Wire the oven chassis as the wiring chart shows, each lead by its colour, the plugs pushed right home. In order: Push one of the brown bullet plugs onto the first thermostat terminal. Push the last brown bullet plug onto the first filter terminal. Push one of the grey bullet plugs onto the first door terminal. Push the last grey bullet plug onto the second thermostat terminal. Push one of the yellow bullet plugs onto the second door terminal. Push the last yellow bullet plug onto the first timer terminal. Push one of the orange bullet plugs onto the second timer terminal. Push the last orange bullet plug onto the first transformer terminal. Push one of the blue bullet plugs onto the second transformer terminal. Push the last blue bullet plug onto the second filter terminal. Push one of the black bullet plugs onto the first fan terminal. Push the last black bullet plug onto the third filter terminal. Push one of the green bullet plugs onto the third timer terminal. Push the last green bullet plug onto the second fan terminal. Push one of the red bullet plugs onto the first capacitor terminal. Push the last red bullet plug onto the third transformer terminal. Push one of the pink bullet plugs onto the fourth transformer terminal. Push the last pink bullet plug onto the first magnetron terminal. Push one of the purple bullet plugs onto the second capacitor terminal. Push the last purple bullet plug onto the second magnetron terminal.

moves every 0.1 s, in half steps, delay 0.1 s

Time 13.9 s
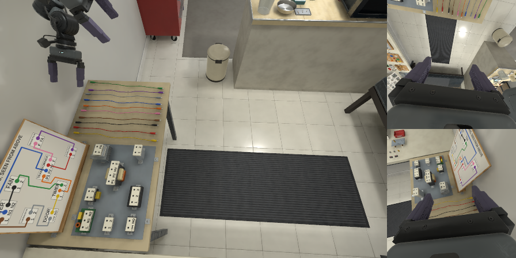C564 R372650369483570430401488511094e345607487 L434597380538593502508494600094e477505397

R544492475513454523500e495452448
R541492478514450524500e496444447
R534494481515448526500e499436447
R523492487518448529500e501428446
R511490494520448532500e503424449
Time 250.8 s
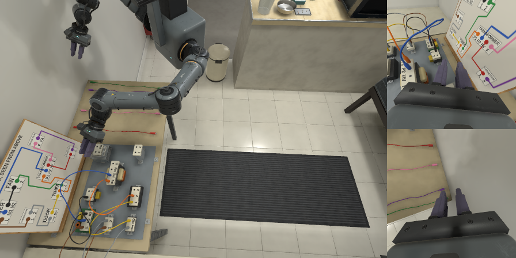C564 R341682442453580463412455513023e361623540 L372707316457547423416511553023e474658355

R499516504514486507500e514484490 L540510573505534489500
R499518504516486506500 L541512575509534489500
R498518503516484506500 L543512579511534491500
R497520505516484506500 L544510582511534491500
R497520505518484505500 L546510586514532490500
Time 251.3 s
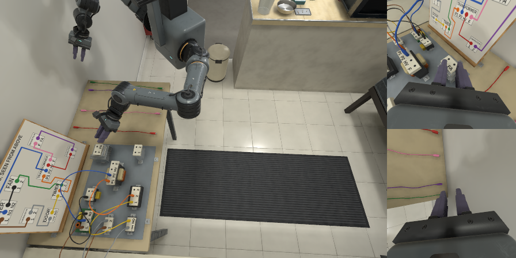C564 R341687443453583469414449493023e364619537 L383710337441556442438515577023e494658351

R497518505518484505500 L546508586517532489500
R498518503517484504500 L547504584518532491500
R497518505518484502500 L551502585518530491500e560504504
R497518505518484502500 L554500584521528490500e555498508
R498520506518482502500 L555496580523528487500
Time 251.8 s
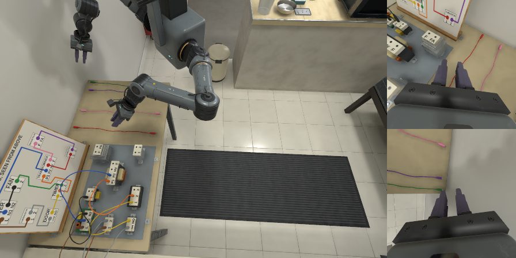C564 R340693445455586476419449471023e363619533 L397711360433568470465507593023e511660351

R499518504518482502500 L555492573523526487500
R498514503516486501500 L546492557521518490500
R498510503512490501500 L531494540516512491500
L517496521509508494500
hold
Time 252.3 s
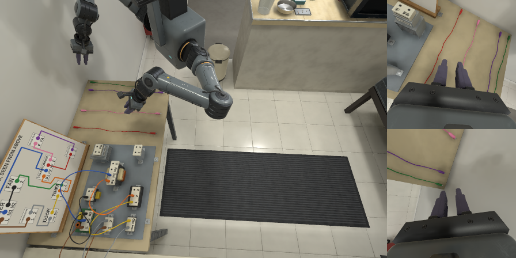C564 R340697446456588483425454452023e363619529 L410709378437577497484491598023e522661353

hold
L500500500501500498500
hold
hold
R496510502504494501500 L497500529505506496500
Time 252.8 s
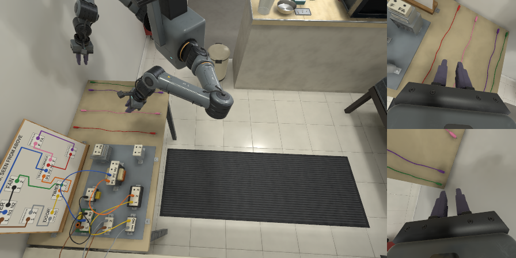C564 R340697446456588483425454452023e363619529 L411709378438578498485490598023e522661352

R495522504511490502500 L495502562511512491500
R493532507514484504500 L498508585513516484500e451470498
R492538509518480505500 L504512599514518478500e440462500
R492538509518480505500e500502478 L511516599513520473500
R492536509518480505500 L517518593513520470500
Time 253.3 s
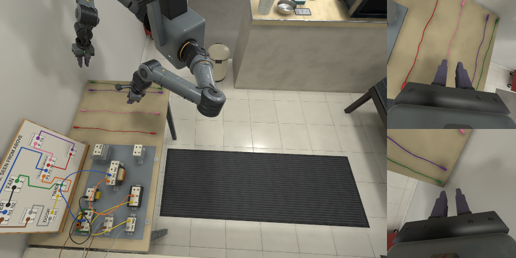C564 R338705448456589488434459437023e362620525 L411711398450585514495481598023e508653352

R492534509518478505500 L523520585509518468500
R493532507518478505500 L527522578505516467500
R493530507518480505500 L531522569502514468500
R493528507516480506500 L534522561501514467500
R493528507517480504500 L534522554499512466500
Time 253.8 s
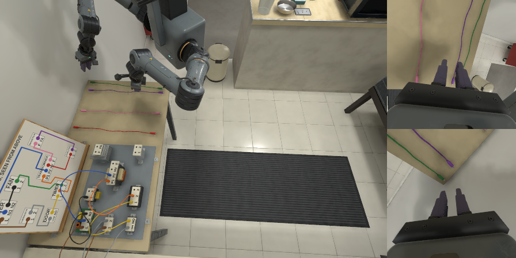C564 R336713450454588494449468420023e362621521 L417716418478594524503476597023e491647355

R493526507517482504500 L534522549497510464500e424474531
R492524504517482504500 L535520545495510465500
R494526506517480504500 L537520539492510466500
R494526506517480504500 L537522534489508466500
R494524506517482504500 L535520531486508467500e429478551
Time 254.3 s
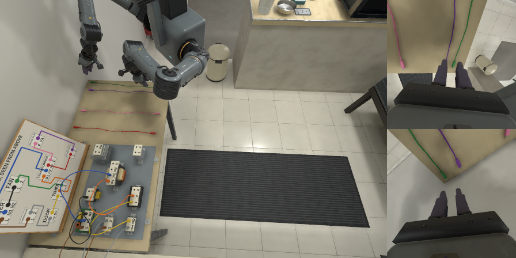C564 R334720451451587499466480408023e361623515 L427722431512597520506479598023e470641364

R492524504515482503500 L534520525486508467500e434468562
R493526503515482503500 L533520522485506468500e434478562
R493530503517482504500 L532524521482504469500e432490565
R493534503514482504500 L529528517481504471500e437488573
R496534502511486502500e489522481 L521532512483504479500e448494559
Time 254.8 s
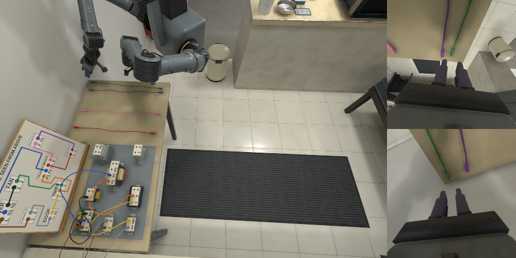C564 R332728453448585504484494402023e361625509 L437728439543590505507492599023e451636380

R497532501508492503500e481530485 L514532507489502488500e460510538
R498522499503496502500e486524493 L508520503496500492500
hold
hold
L500500500
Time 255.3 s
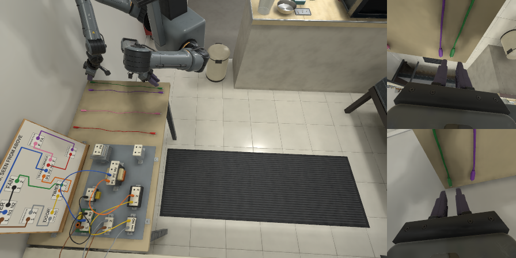C564 R331734453446584505491500400023e358631506 L440734440554584496508500600023e442636389

R500504500 L500504500
R493518500 L503518499500502500500
R486536503501498498500 L508534498500504500500
R488540504 L508540498
R492536502 L507538500
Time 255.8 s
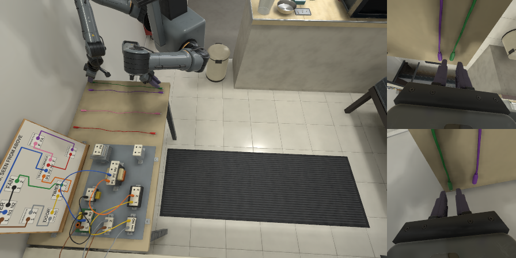C564 R329741453446584505492501400023e356635504 L441740440554584495510500600023e440640389

R497530501 L504530501
R500524500e488522497 L501522498
R500512500e490516501 L500512500
hold
R500502500500500500477 L499504502499500502477
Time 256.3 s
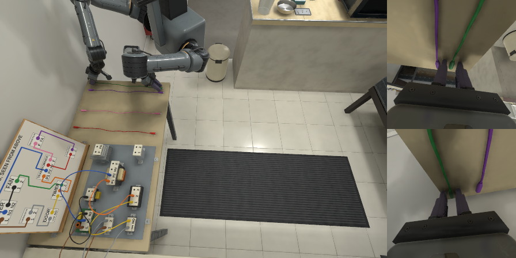C564 R329745453446584505492500400023e354638503 L442745440554584495510500600023e438644389

hold
hold
hold
hold
hold
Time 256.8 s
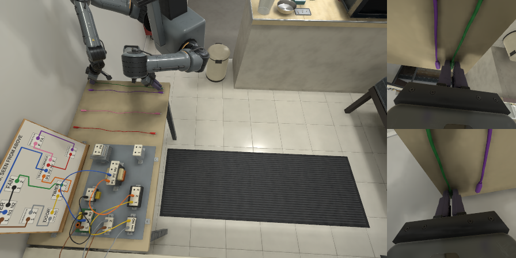C564 R329745453446584505492500400010e354639503 L442745440553584495510500600011e438644390

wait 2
R501492503 L500492500
R502478501 L498478499
R508458498 L493458500
R511444498499502502500 L486448500
R503428492492510502500 L484454499502498501500
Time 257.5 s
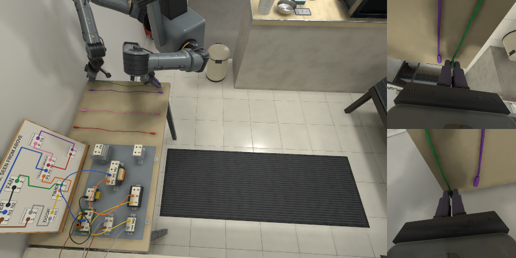C564 R330737453446584504491500400010e355634506 L440737440553585495510500600010e441638390

R492420487484520502500 L487466498
R488428485480526501500 L485474497503496502500
R490442486480528501500 L482476495505494503500
R494452487478526500500 L478476493505494503500e519482493
R494456487477526499500 L476478493504494505500
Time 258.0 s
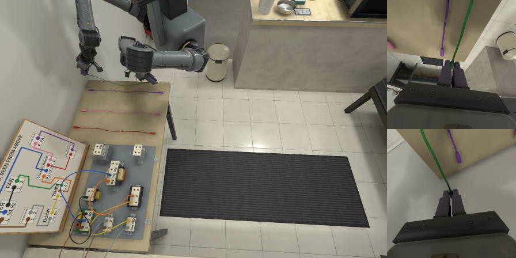C564 R328720450446584502471484406010e358628512 L436730439551586499506497600010e445635388

R496464488478526497500 L471476493506492506500
R499468487477526494500 L468474491506492506500
R497472486477526494500e504492515 L466472487506492506500
R498474489477526494500e511484512 L464470486506490509500
R501480488476526493500e511482512 L461468483507490512500
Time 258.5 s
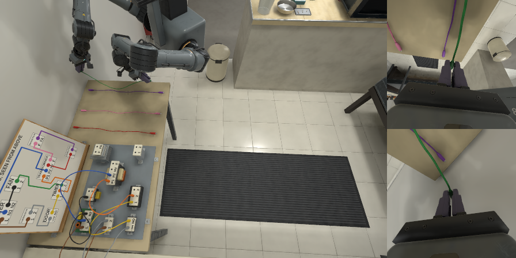C564 R328711446449586497448466421010e359626516 L428723437546589507499492600010e450631386

R501482488477526492500e504490515 L457466481508490510500
R501488488478524490500 L452464478508488510500
R501490488478524490500 L447460474505488511500
R502494487478524490500 L445458471504488512500
R501496488477524487500 L445458468503488514500
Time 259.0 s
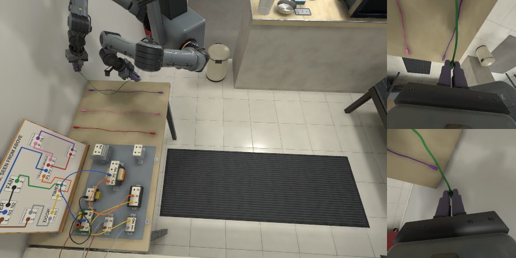C564 R328707443455589488427456448010e359625521 L413711430533592519488485598010e457626383

R501500488477524487500 L442458464500488514500e518468519
R501504488480524487500 L442460464498490513500e515462532
R501506491483518489500 L452466471496492509500
R500504493488512492500 L464478478496494507500
R501502496493506496500 L481490489
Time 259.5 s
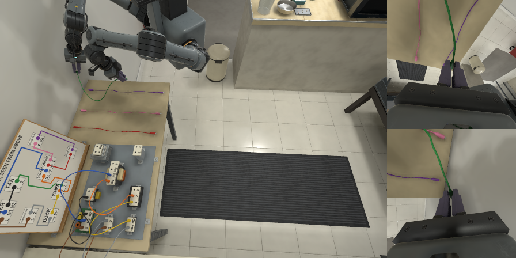C564 R328707440462590481415457470010e356628525 L400702422523595520481484597010e459620388

L495496497
hold
hold
hold
hold
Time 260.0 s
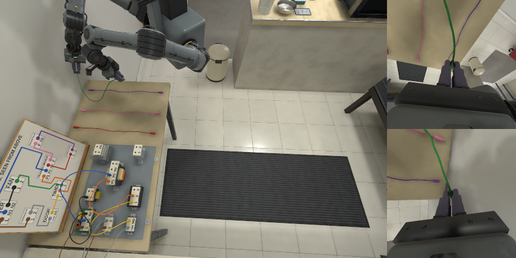C564 R328707440463591480414458472010e355629525 L398701421522596519481485597010e459619390

R500500500500502500500
B500500506
B500500518
B500500530
B500500541
B500500551
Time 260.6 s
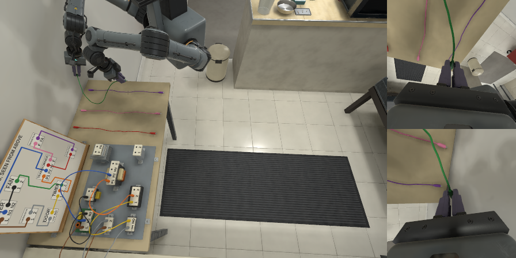C564 R331707433463591479415458468010e353629519 L402701417521596520476485596010e464619389

B500500560
B500500567
B500500572
B500500574
B500500575
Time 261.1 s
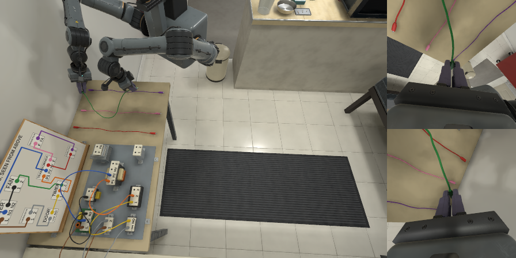C564 R347707401469591471425458449010e349629491 L420701403515596525454485588010e487619390

B500500574
B500500570
B500500565
B500500558
B500500549
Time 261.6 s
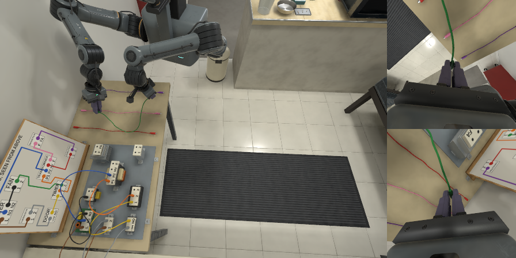C564 R378707368479591463443458429010e354629452 L447701392507596528430485570010e517620400

B500500538
B500500527
B500500515
hold
hold
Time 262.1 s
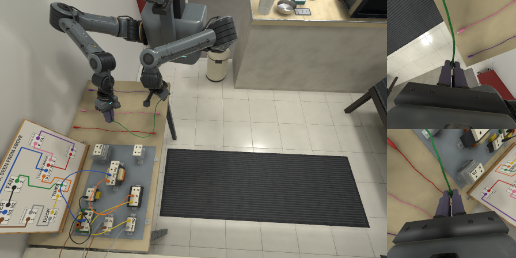C564 R392707359484591461451458423010e358629442 L458701390504596529423485562010e524619405

hold
hold
hold
hold
R495502483494506495500 L495494483497496503500
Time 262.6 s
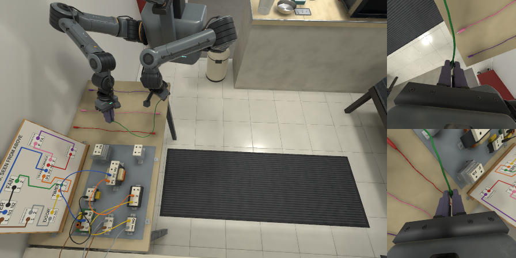C564 R392708359484591461451458423010e358629442 L458701390504596529423485562010e524619405

R491502461491512490500 L489488464492492507500
R486502444485518486500 L486480446488488508500
R481504437482522482500 L483476436486486508500
R477504436482522480500 L484476432484486511500
R478504438480522481500 L484476432484486511500
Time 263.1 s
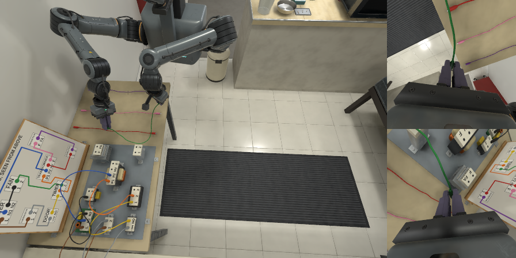C564 R389708348487588454438457435010e356633439 L455697379497598521419485557010e524619405

R478504440480522481500 L489476432484486509500
R479504442480522481500 L491476434484486509500
R477502444480522481500e491522492 L491474434484486509500
R478502446480522481500 L491474434484486509500
R479502450480522481500 L493476433485488506500
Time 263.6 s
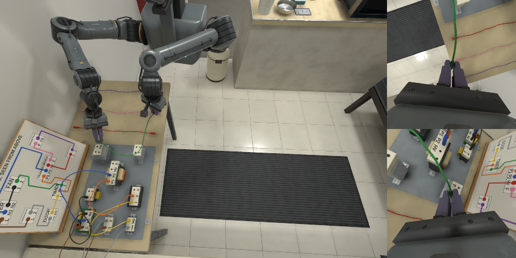C564 R382709330492579440417461461010e353642436 L451689358485599504413485547010e523620405

R480502452480522481500 L494476435485488506500
R480502454481520478500 L494476435483488507500
R481502456481520478500 L495478435483488507500
R483502457479520479500 L494480437485488506500
R485502456479520479500 L492482438485488504500
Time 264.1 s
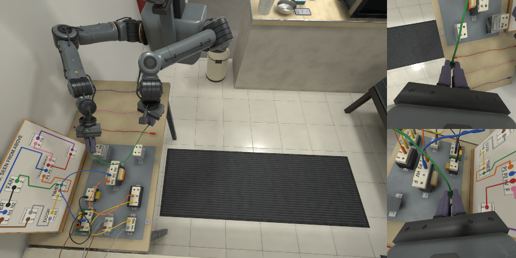C564 R377710318493570429405472483010e351649434 L450683342480597489409486539010e519621404

R486504458481518478500 L489482434483488505500
R488506460481518478500 L487484433483488505500
R493514456481518476500 L479490429480488504500
R497520453481514476500 L470496427478490502500
R497528461487510485500e511528480 L466504441482492501500
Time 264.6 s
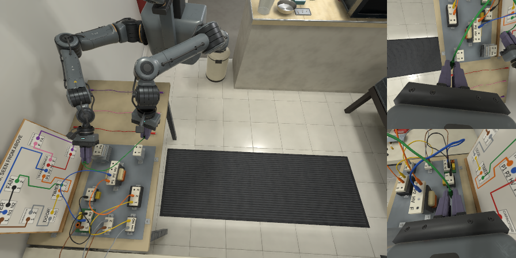C564 R373713305492556418400495505010e350660430 L445679321478593469405487530010e508626402

R498528471491506492500 L467510460485496500500
R500516485 L479508479
R501508498
hold
hold
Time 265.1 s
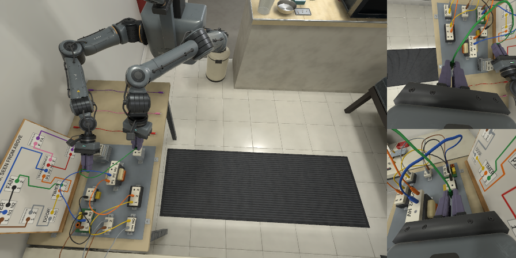C564 R373717300492552415400501509010e352663428 L440680314479590461405490529010e502630401

hold
hold
R497512470 Le493510504
R494522437502500499500
R495528426
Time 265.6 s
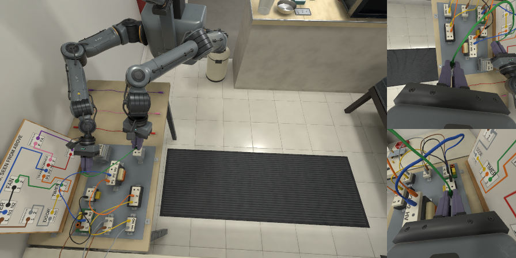C564 R372720295492553415400500509010e354664426 L440681314479590461405490529010e502630401

R496524428
R496532445501500502500
R498534463
R496528480
R498518492
